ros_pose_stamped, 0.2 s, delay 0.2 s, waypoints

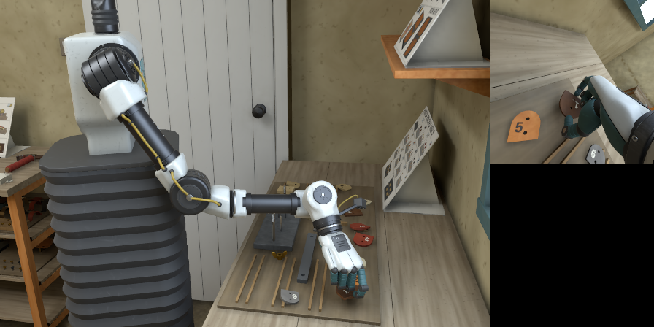R 516 -405 839, 0 0 -100, 26 -97 0, 30, tips 16 16 108, 16 78 108, 6 45 64, -10 42 57, -22 42 52. Base. Camera 187 -1331 1486, 11 94 -32, 99 -12 -4
pose: {position: {x: 0.5155, y: -0.4050, z: 0.8385}, orientation: {x: -0.992, y: -0.130, z: 0.000, w: 0.001}}
gripper: {position: 0.0305}
thumb: {thumb_x: 0.0159, thumb_y: 0.0160, thumb_z: 0.1076}
index: {index_x: 0.0162, index_y: 0.0778, index_z: 0.1082}
middle: {middle_x: 0.0060, middle_y: 0.0452, middle_z: 0.0640}
ring: {ring_x: -0.0103, ring_y: 0.0421, ring_z: 0.0572}
little: {little_x: -0.0218, little_y: 0.0417, little_z: 0.0519}
base: {forward: 0.0000, left: 0.0000, turn_left: 0.000}

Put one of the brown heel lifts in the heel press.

pose: {position: {x: 0.5157, y: -0.4049, z: 0.8573}, orientation: {x: -0.991, y: -0.134, z: 0.000, w: 0.001}}
gripper: {position: 0.0150}
thumb: {thumb_x: 0.0164, thumb_y: 0.0189, thumb_z: 0.1075}
index: {index_x: 0.0163, index_y: 0.0738, index_z: 0.1072}
middle: {middle_x: 0.0060, middle_y: 0.0452, middle_z: 0.0633}
ring: {ring_x: -0.0105, ring_y: 0.0423, ring_z: 0.0570}
little: {little_x: -0.0214, little_y: 0.0417, little_z: 0.0519}
base: {forward: -0.0001, left: -0.0004, turn_left: 0.000}
